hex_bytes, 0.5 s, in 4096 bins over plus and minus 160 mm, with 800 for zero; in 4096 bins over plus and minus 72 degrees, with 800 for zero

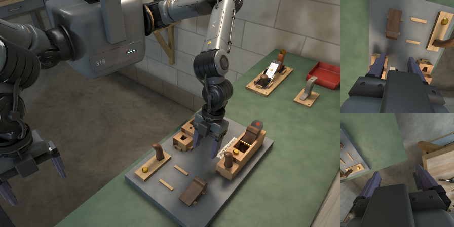R -299 482 345, 0 100 0, -78 0 -62, 94. L 97 647 590, -12 98 -13, -75 -1 67, 60. Base. Camera 803, -2 64 77, 100 3 0

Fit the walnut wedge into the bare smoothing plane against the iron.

8008008008008008000009566D9A9F7FC8617FF5DB800800800
